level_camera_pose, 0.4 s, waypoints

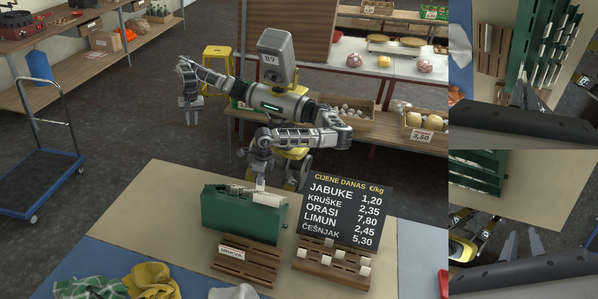R -151 861 1394, -1 100 0, -99 -1 -15, 24. L 140 929 1056, 0 100 0, 35 0 94, 5. Base. Camera 1235, 0 59 81, 100 0 0
R462715598499600500401499485024 L535732514500600500535500594005 B500500500

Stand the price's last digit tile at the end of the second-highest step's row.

L501736538500600500535500594000
